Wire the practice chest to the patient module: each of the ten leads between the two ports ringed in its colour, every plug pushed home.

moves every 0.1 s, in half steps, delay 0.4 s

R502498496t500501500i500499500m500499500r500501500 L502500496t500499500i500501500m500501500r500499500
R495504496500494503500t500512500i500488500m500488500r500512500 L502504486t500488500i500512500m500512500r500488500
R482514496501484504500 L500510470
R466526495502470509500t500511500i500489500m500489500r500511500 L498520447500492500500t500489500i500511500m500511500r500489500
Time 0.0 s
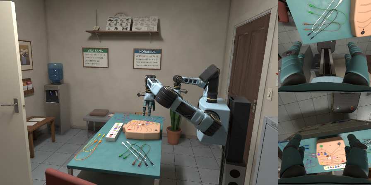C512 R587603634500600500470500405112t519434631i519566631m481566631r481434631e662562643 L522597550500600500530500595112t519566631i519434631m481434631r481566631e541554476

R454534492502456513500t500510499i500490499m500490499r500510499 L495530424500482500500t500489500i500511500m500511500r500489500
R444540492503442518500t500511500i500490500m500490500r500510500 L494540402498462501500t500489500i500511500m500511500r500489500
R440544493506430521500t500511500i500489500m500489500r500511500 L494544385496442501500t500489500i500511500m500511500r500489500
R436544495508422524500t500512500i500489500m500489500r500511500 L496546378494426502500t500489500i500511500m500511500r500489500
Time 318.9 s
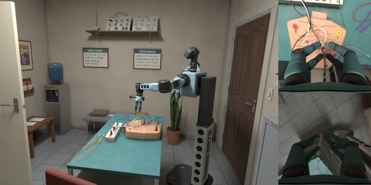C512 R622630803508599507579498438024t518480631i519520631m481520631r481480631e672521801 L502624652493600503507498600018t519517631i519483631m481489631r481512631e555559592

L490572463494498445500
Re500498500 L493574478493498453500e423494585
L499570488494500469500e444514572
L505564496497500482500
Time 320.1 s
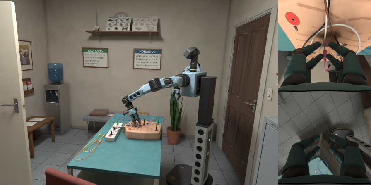C512 R622630803507599507579498438024t518480631i519520631m481520631r481480631e672521801 L501648636544590497506500600018t519517631i519483631m481489631r481512631e538559611

L504508502500500497500
L504512502
L504512502
L503510500
L503508500
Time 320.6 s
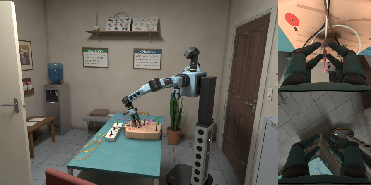C512 R622630803507599507579498438024t518480631i519520631m481520631r481480631e672521801 L501648636543590497506500600018t519517631i519483631m481489631r481512631e538559611

L502506499
L503506500
L503504500
L503502500
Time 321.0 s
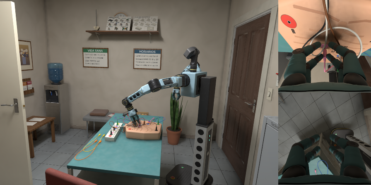C512 R622630803508599507579498438024t518480631i519520631m481520631r481480631e672521801 L501651636545589497506500600018t519517631i519483631m481489631r481512631e537560613

hold
hold
L502500499
L502502499
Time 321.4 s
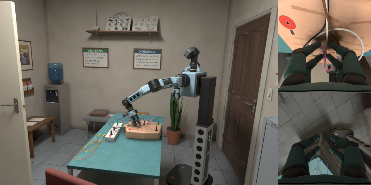C512 R622630803507599507579498438024t518480631i519520631m481520631r481480631e672521801 L501652636545589497506500600018t519517631i519483631m481489631r481512631e536561613

L502504499
L502506499
L502508499
L502510499
